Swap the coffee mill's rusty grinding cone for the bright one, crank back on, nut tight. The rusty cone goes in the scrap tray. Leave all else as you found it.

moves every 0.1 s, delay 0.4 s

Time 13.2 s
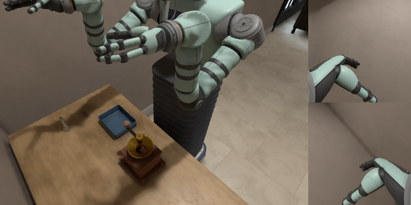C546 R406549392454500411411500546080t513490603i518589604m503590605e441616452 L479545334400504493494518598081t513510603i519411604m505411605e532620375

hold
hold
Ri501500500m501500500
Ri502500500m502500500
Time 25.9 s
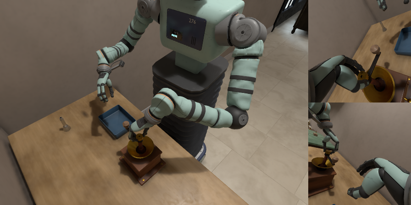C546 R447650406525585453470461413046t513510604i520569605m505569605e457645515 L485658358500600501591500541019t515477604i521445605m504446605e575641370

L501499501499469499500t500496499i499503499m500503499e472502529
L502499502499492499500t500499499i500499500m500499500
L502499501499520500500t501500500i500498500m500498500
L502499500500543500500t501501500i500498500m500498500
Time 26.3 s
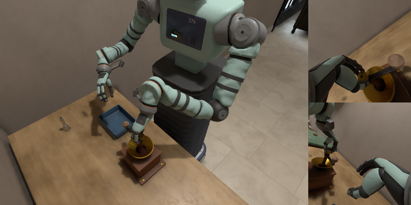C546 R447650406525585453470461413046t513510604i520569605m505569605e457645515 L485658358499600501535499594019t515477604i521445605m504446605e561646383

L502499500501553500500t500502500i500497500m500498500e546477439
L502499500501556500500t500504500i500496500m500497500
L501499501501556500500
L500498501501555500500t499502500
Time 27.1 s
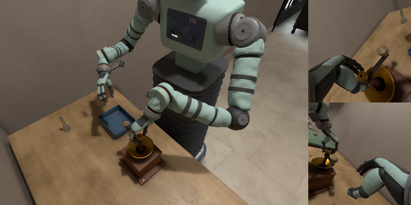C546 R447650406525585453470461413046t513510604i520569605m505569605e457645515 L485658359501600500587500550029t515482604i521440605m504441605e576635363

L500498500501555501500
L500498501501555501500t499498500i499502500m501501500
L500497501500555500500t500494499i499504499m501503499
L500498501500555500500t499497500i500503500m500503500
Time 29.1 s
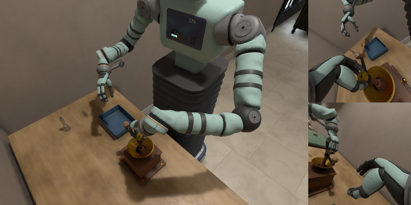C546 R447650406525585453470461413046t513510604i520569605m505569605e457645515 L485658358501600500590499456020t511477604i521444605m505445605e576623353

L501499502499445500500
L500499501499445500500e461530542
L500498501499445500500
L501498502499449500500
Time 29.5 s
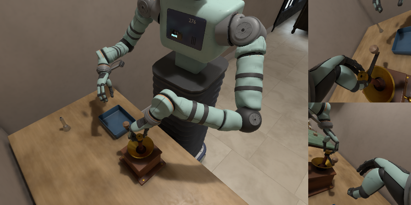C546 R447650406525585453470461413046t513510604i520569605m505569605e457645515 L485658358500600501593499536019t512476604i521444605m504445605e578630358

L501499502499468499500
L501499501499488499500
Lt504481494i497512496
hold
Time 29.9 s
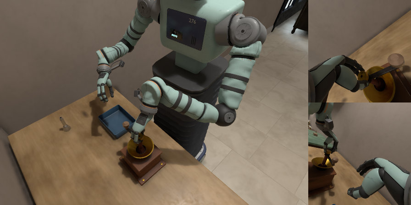C546 R447650406525585453470461413046t513510604i520569605m505569605e457645515 L485658358499600501537499593019t513477604i521444605m504446605e563642375

hold
hold
L501498501
L501497501
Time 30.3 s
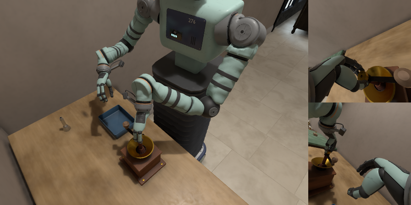C546 R447650406525585453470461413046t513510604i520569605m505569605e457645515 L485658359500600500510500600019t513476604i521444605m504445605e555645386

hold
hold
L501497501500499500500t501490498i499506499m500504499
L501497500500502500500t500499500i500501500m500501500
L500498500500521501500t500501500i500499500m500499500e521491468
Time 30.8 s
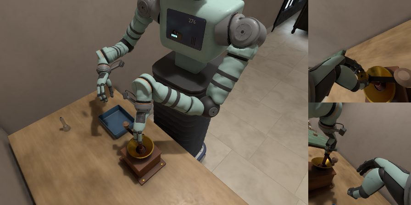C546 R447650406525585453470461413046t513510604i520569605m505569605e457645515 L485658359500600500510500600020t514477604i520443605m504446605e555645386

L500498500500543501500t500501500i500498500m500498500
L502499500501553500500t501502500i500497500m500498500
L503499500501555500500t500502500i500497500m500498500
L502498500501556500500t500503499m500498499
L501498501501556500500
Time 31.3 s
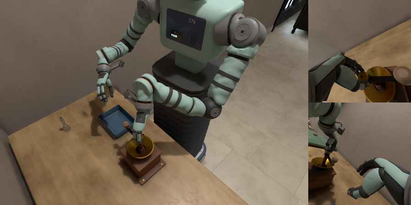C546 R447650406525585453470461413046t513510604i520569605m505569605e457645515 L485657359500600500522500597022t513478605i520443606m504444606e559644381

L501498500501555501500t500502500
L501498500501555501500t499501500m501499500e505479484
L501498500501555501500
L500498499501555501500
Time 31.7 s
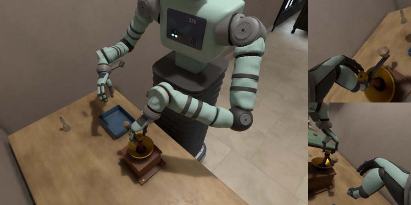C546 R447650406525585453470461413046t513510604i520569605m505569605e457645515 L485658359501600500587499550027t514480605i520440606m504441605e576631359

L500498500501555501500e469488497
L500498501501554500500t499498500i500502500m501501501
L500498501500554500500t500495499i500503499m500501500
L500498501500555500500t500498500i500503500m500501500
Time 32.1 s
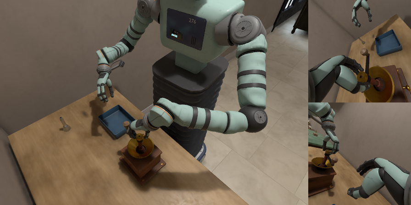C546 R447650406525585453470461413046t513510604i520569605m505569605e457645515 L485658359501600500595499470030t513482604i520439605m505440605e578621352

L501498501500555500500t500496500i500505500m500505500
L501498501499551500500t500502500
L501498501499531500500t499501500i500505500
L501498501499506500500t500499500i500501500m500501500
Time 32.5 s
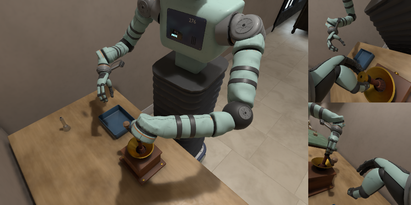C546 R447650406525585453470461413046t513510604i520569605m505569605e457645515 L485658358500600500542500409028t513481604i520441605m505441605e563615351

L502498500499478499500t500491498i499504498m500503498
L503499499500456499500t501483496i499508497m500506497
L503499499500447500500t502481495i499509497m500507497
L502499500500445500500t504480494i499509497m500507497
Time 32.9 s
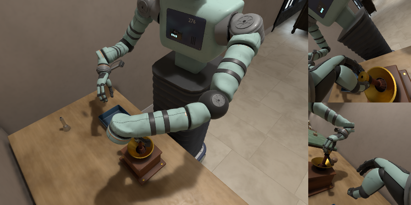C546 R447650406525585453470461413046t513510604i520569605m505569605e457645515 L485657359499600501475501403024t513481604i520444606m505444606e546608355

L502499500500445500500m499508497e546519497
L503499501500445501500
L502499501500445501500t506482495i498510497
L502499501500446501500e526511504
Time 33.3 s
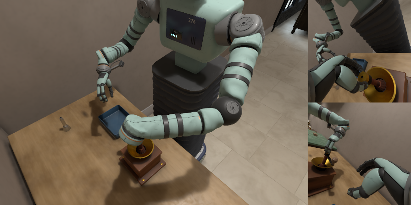C546 R447650406525585453470461413046t513510604i520569605m505569605e457645515 L485657359500600500528500404020t510478604i520445605m505446604e559613351

L502499501500446501500
L502499502500445500500e504518512
L502499502500445500500
L501499502500445501500
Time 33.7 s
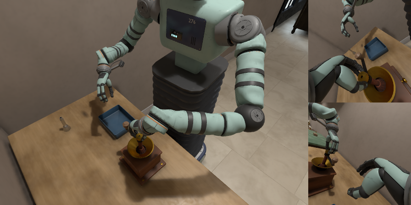C546 R447650406525585453470461413046t513510604i520569605m505569605e457645515 L485657358501600500590499456020t510478604i520445605m505446604e577619350

L501499502500445501500
L501499502499445500500
L501499502499444500500e455533551
L500498502499448500500t503487497i499509498m500506498
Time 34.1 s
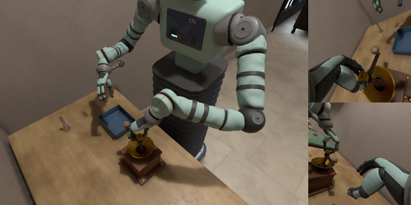C546 R447650406525585453470461413046t513510604i520569605m505569605e457645515 L485657358501600501594499535020t512477604i520444605m505446604e579626355

L500499502499467499500t501495499i500503499m500502499
L500499502499491499500t500500499i500499500m500499500
L501499501499519500500t500501500i500498500m500499500
L501499500500543501500t501502500i500498500m500499500
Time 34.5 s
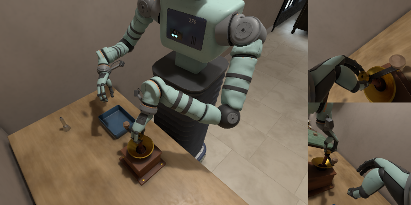C546 R447650406525585453470461413046t513510604i520569605m505569605e457645515 L485657358499600501537499593020t512477604i520444605m505446604e564638370

L502499500500553500500t501502500i500498500m500498500
L502498501500555500500t500503500
L502498501501555500500
L501498500501556501500m500499500
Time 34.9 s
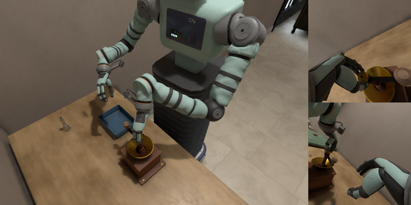C546 R447650406525585453470461413046t513510604i520569605m505569605e457645515 L485657359500600500522500597023t512479604i520442605m504444605e560641376

L500498500501556501500
L500497500501555501500m500500499
L500497500501554501500
L500498500501555501500e480490496
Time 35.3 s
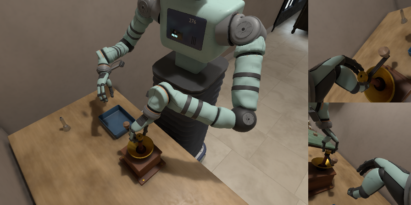C546 R447650406525585453470461413046t513510604i520569605m505569605e457645515 L485658359501600500586499551028t512481604i520440605m504441605e577627356

L500498500501555501500m501499500
L500497501500555501500t501498500i500501500m501500501
L500498502500555500500t501496500i500503500
L500498502500555500500t501499501
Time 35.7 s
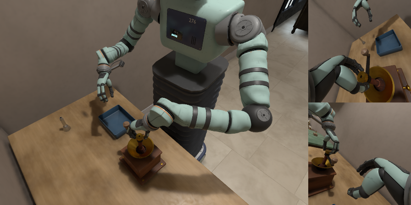C546 R447650406525585453470461413046t513510604i520569605m505569605e457645515 L485658359501600500595499470029t512482604i520440605m504441604e579617349

L500498501500555500500t500496500i500505500m500505500
L501498501499551500500t500501500i500505500
L501498501499531500500i500505500m500505500
L501498501499505499500t500499500i500502500m501500500
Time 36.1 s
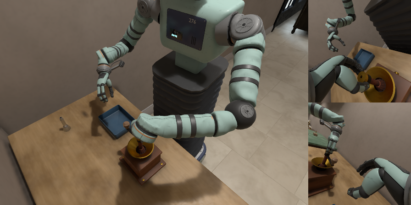C546 R447650406525585453470461413046t513510604i520569605m505569605e457645515 L485658358500600500542500409027t513481604i520441605m505441605e563613349

L502499500499477499500t500491499i499505499m500503499
L503499499499456500500t501482496i498508498m500505498
L503499499500448500500t503477493i498510496m499508496
L502499500500446500500t505479493
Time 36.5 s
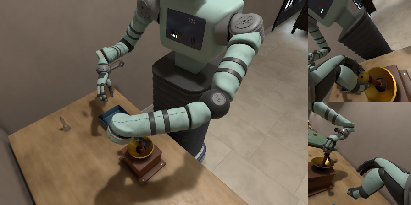C546 R447650406525585453470461413046t513510604i520569605m505569605e457645515 L485657359499600501475501403024t513481604i521444606m505445605e546607354

L502499501500445500500t506479493i498512496m499510496
L502499501500445501500t506480494e543512498
L502499501500445501500
L502499501501445501500i498513496e527508502
